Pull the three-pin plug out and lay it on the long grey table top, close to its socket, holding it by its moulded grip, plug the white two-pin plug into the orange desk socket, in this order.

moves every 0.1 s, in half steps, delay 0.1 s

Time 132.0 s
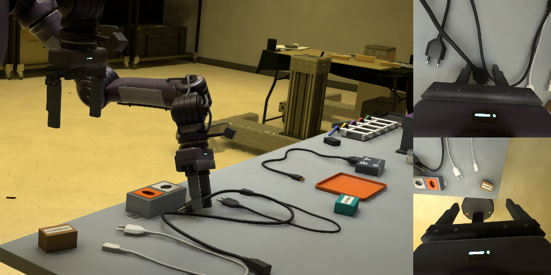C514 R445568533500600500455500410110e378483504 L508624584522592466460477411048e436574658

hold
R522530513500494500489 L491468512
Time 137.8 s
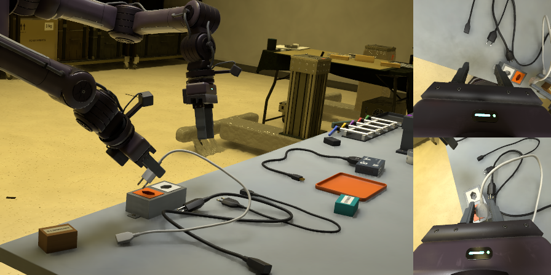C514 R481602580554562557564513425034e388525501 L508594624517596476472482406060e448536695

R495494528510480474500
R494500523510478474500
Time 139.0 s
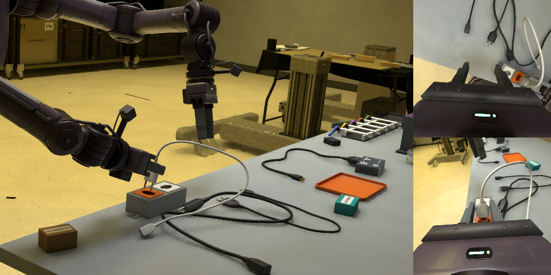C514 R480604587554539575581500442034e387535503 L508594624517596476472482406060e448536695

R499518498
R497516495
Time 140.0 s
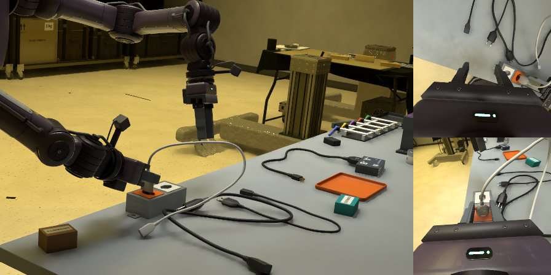C514 R478608584553539575582500442034e385536501 L508594624517596476472482406060e448536695

R503502507
R500506500
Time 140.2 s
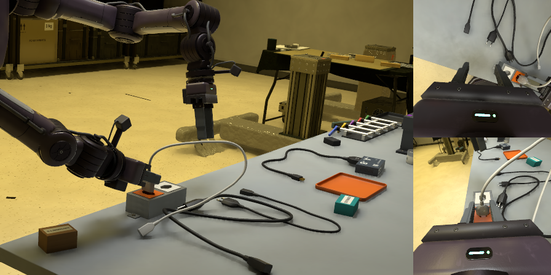C514 R479608585553539575582500442034e386537502 L508594624517596476472482406060e448536695

R498508500
R496508499
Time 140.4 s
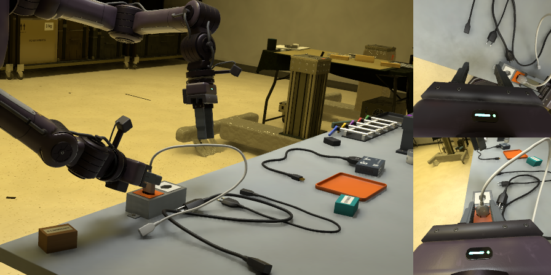C514 R479609585553539575582500442034e386538502 L508594624517596476472482406060e448536695

R496506499
hold
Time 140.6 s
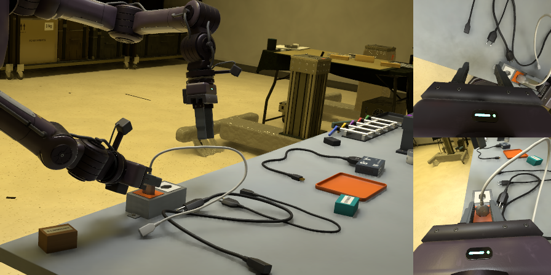C514 R479610585553539575582500442034e386538503 L508594624517596476472482406060e448536695

hold
R498500500498500500500
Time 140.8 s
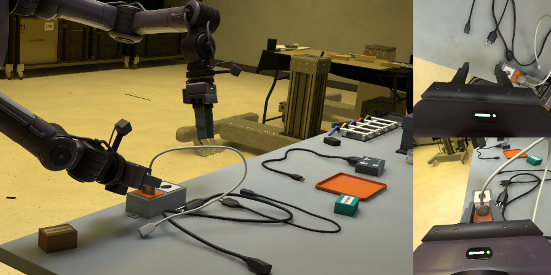C514 R479610585553539575582500442034e386538503 L508594624517596476472482406060e448536695

hold
R498506500
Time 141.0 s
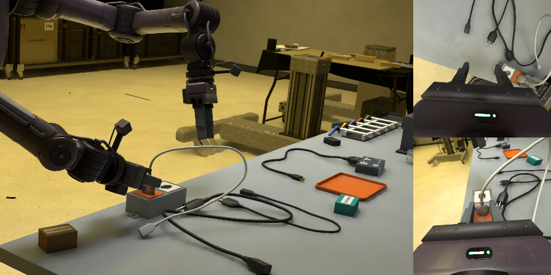C514 R479610585553539575582499442034e386538503 L508594624517596476472482406060e448536695

R496516499
R496522499
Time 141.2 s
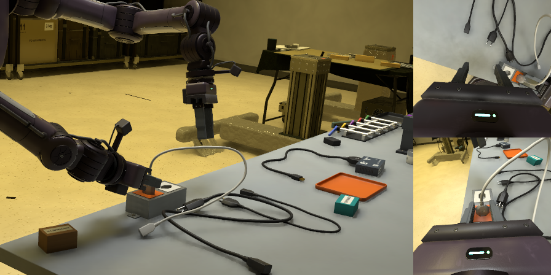C514 R479611585554539575582499442034e386539503 L508594624517596476472482406060e448536695

R496524499
R496522499
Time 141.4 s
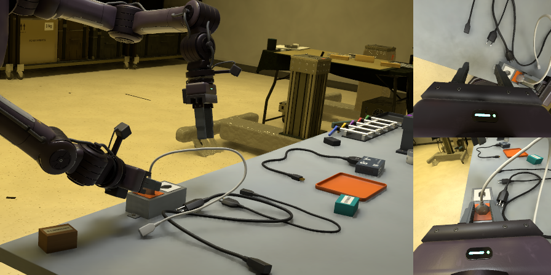C514 R479613585554538575582499442034e386541504 L508594624517596476472482406060e448536695

R497524497
R497526497
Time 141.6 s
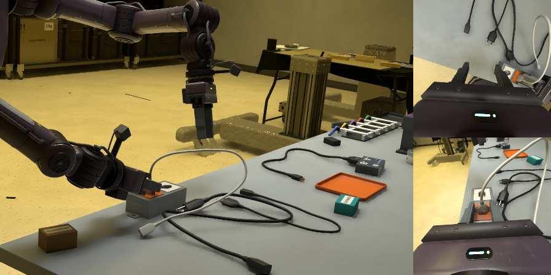C514 R479613585554537575582499442034e386542504 L507594624517596476472482406060e448536695

Re508502508
hold
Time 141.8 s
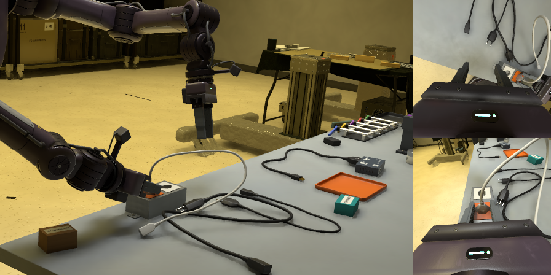C514 R479614585554537576582499442034e386541505 L508594624517596476472482406060e448536695

hold
R497516497
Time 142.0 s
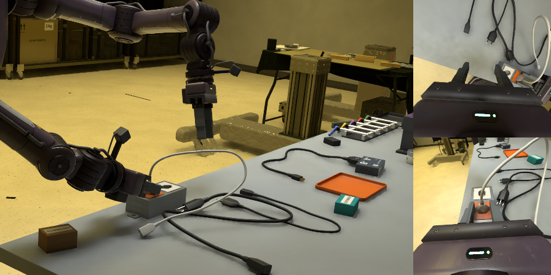C514 R479614585554537576582499442034e387541505 L508594624517596476472482406060e448536695

R497506497
R497496497
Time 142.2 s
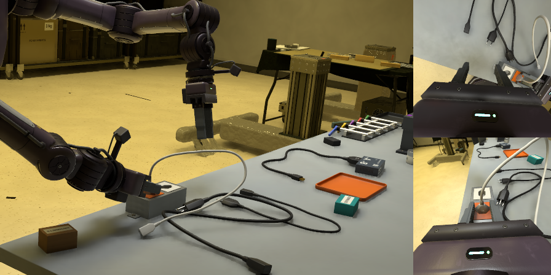C514 R479614585554537575582499442034e387541504 L508594624517596476472482406060e448536695

R497494497
hold
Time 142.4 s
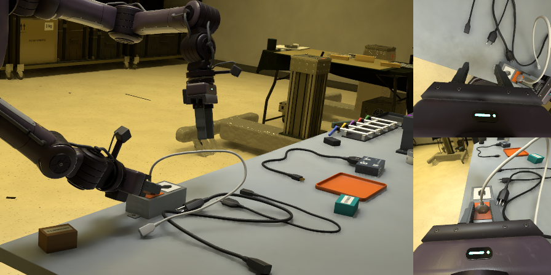C514 R479614585553539575582499442034e387540504 L508595624517596476472482406060e448536695

hold
hold
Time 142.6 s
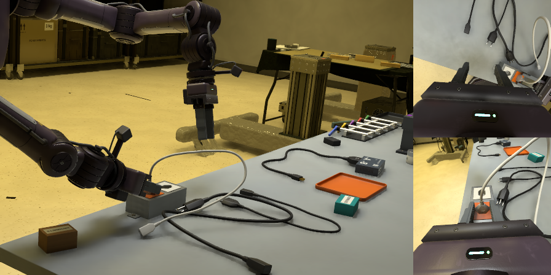C514 R479614585553539575582499442034e387540504 L508594624517596476472482406060e448536695

hold
hold
